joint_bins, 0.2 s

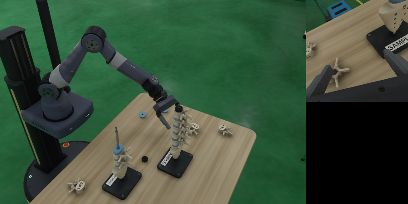R joints -28 48 80 -80 34 -74, 672 192 104, 78 -21 -59, -25 -97 1, 104. Torso joints 422. Base. Camera 1138 -767 1089, -41 66 -63, 85 53 0

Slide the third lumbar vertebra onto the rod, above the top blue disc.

117 150 99 141 141 122 240 128 128 128 128
